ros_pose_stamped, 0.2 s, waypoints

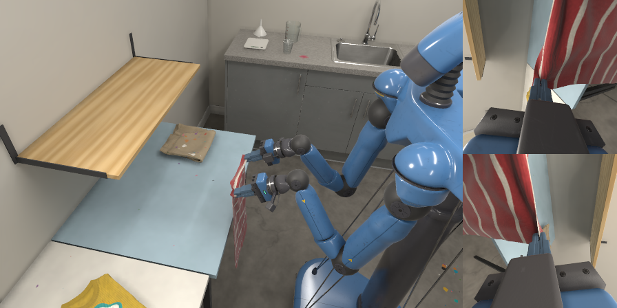R 548 -136 1007, 88 0 -47, 47 0 88, 3. L 547 68 1006, 88 0 -47, -47 0 -88, 2. Base. Camera 410 893 1851, 15 -77 -62, -98 -22 2
right_pose: {position: {x: 0.5479, y: -0.1362, z: 1.0068}, orientation: {x: 0.606, y: 0.606, z: 0.362, w: 0.365}}
right_gripper: {position: 0.0026}
left_pose: {position: {x: 0.5471, y: 0.0677, z: 1.0062}, orientation: {x: -0.606, y: 0.605, z: -0.364, w: 0.365}}
left_gripper: {position: 0.0022}
base: {forward: 0.0000, left: 0.0000, turn_left: 0.000}

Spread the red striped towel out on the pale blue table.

right_pose: {position: {x: 0.5486, y: -0.1366, z: 1.0062}, orientation: {x: 0.606, y: 0.606, z: 0.363, w: 0.365}}
right_gripper: {position: 0.0000}
left_pose: {position: {x: 0.5478, y: 0.0674, z: 1.0057}, orientation: {x: -0.606, y: 0.605, z: -0.364, w: 0.366}}
left_gripper: {position: 0.0006}
base: {forward: 0.0304, left: 0.0001, turn_left: 0.000}
